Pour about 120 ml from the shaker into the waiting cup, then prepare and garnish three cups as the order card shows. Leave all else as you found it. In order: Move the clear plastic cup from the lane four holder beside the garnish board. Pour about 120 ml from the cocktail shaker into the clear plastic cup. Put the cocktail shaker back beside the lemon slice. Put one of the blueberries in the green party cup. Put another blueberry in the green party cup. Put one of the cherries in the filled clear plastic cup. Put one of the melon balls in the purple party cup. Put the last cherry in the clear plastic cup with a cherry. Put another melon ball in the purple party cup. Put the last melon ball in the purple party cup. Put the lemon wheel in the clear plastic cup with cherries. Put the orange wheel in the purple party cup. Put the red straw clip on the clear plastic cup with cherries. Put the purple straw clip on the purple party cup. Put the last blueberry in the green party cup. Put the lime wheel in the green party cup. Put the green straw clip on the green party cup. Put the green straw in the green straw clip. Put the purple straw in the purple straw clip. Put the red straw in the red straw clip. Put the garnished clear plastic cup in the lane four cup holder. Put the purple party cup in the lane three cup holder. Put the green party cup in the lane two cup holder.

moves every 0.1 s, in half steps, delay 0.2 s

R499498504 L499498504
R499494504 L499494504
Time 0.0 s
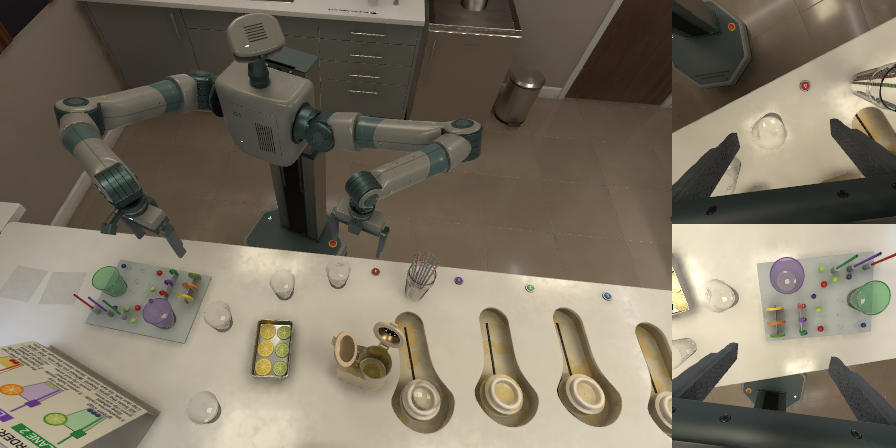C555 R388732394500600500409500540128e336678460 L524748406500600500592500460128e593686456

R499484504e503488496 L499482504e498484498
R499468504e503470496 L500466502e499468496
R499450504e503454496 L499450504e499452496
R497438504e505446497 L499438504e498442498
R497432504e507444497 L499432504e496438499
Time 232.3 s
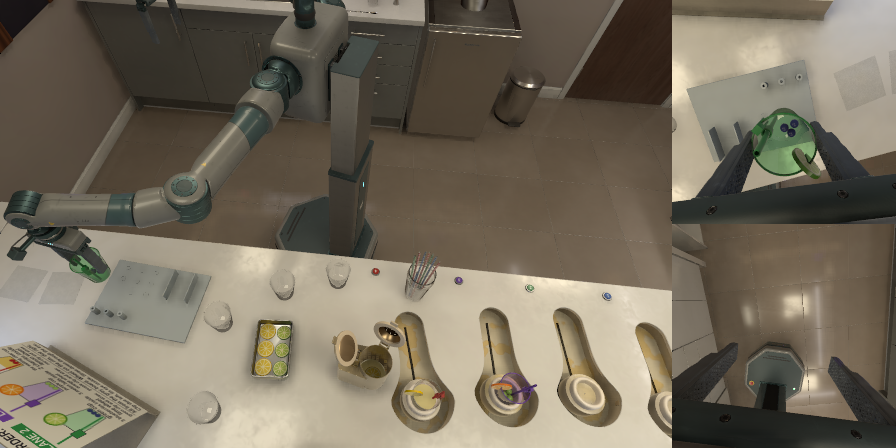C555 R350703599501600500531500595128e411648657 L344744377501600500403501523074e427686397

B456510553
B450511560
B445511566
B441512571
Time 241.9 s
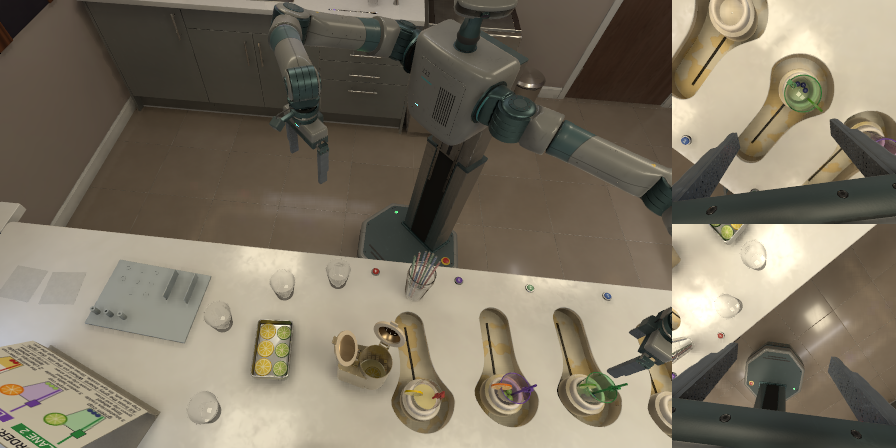C555 R488702444500600500439500579128e473649527 L696751332501600500431500428127e719686414

hold
hold
hold
hold
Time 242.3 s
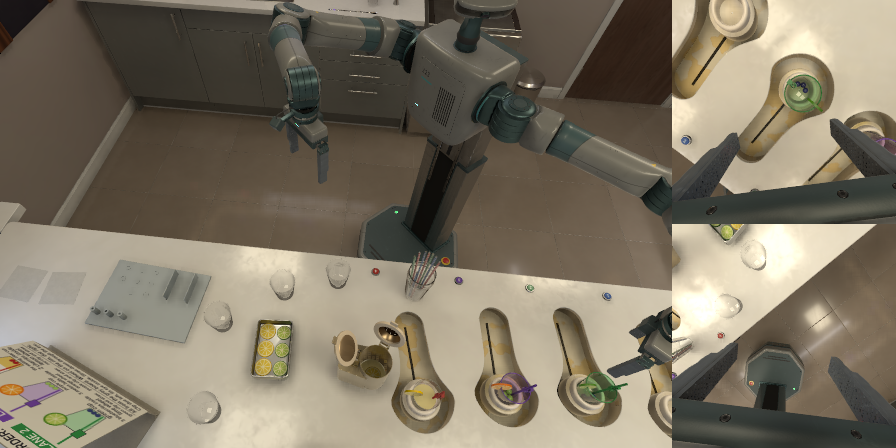C555 R488702444500600500439500579128e473649527 L696751332501600500431500428127e719686414

hold
hold
hold
hold
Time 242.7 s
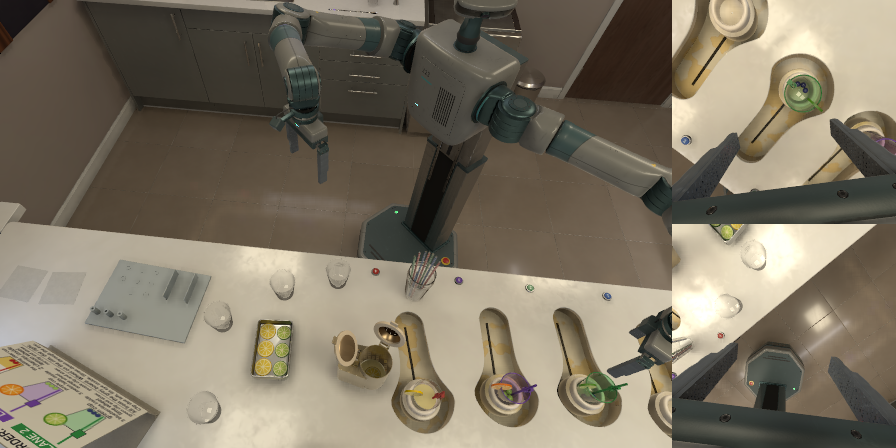C555 R488702444500600500439500579128e473649527 L696751332501600500431500428127e719686414

done
